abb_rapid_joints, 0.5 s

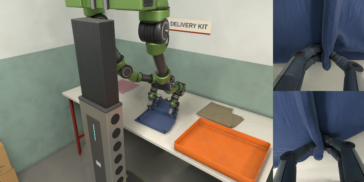R joints -14 21 48 8 -109 12, 476 -111 817, 0 0 -100, 100 3 0, 5, tips 0 -12 141, 12 11 143, -12 9 145. L joints -16 21 50 12 -108 18, 469 89 819, 0 0 -100, -100 -3 0, 3, tips 0 26 143, 12 5 144, -12 6 143. Torso joints 790. Base. Camera -731 -862 1704, 66 62 -43, 68 -73 -2
T_ROB_R: MoveAbsJ [-13.6,21.2,48.4,8.1,-108.5,11.7], vmax, fine, tool0;
T_ROB_R: g_MoveTo 4.6;
T_ROB_R: Set_thumb [0.0,-11.7,141.0];
T_ROB_R: Set_index [11.5,10.8,143.4];
T_ROB_R: Set_middle [-11.5,9.2,144.7];
T_ROB_L: MoveAbsJ [-15.9,20.5,49.7,11.8,-108.4,17.7], vmax, fine, tool0;
T_ROB_L: g_MoveTo 3.2;
T_ROB_L: Set_thumb [0.0,25.9,143.0];
T_ROB_L: Set_index [11.5,5.2,143.8];
T_ROB_L: Set_middle [-11.5,6.1,142.9];
Set_torso [790.0];
Set_base [0.0,0.0,0.0];

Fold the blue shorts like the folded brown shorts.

T_ROB_R: MoveAbsJ [-14.1,15.4,61.4,7.4,-110.9,13.0], vmax, fine, tool0;
T_ROB_R: g_MoveTo 0.0;
T_ROB_R: Set_thumb [0.0,4.5,133.6];
T_ROB_R: Set_index [11.5,-1.6,138.2];
T_ROB_R: Set_middle [-11.5,-8.3,137.0];
T_ROB_L: MoveAbsJ [-16.5,14.6,62.8,11.0,-110.1,19.3], vmax, fine, tool0;
T_ROB_L: g_MoveTo 0.0;
T_ROB_L: Set_thumb [0.0,5.2,136.3];
T_ROB_L: Set_index [11.5,19.4,135.0];
T_ROB_L: Set_middle [-11.5,19.2,135.2];
Set_base [-0.2,0.0,0.0];
